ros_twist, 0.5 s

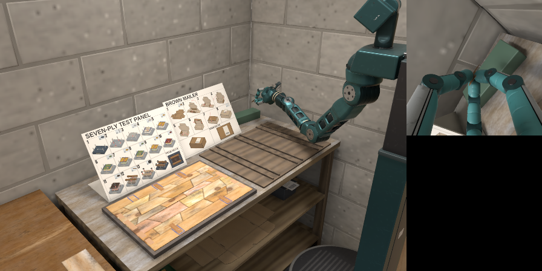R 752 -220 155, 88 -18 -44, -44 1 -90, 3, tips 0 -11 152, 8 5 152, -8 5 152. Base. Camera -461 1303 867, 67 -60 -44, -68 -73 -3

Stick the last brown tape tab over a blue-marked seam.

twist: {linear: {x: -0.110, y: -0.046, z: 0.165}, angular: {x: 0.01, y: -0.55, z: -0.59}}
gripper: {position: 0.002}
thumb: {thumb_x: 0.000, thumb_y: 0.000, thumb_z: 0.000}
index: {index_x: 0.000, index_y: 0.000, index_z: 0.000}
middle: {middle_x: 0.000, middle_y: 0.000, middle_z: 0.000}
cmd_vel: {linear: {x: 0.000, y: 0.000}, angular: {z: 0.000}}
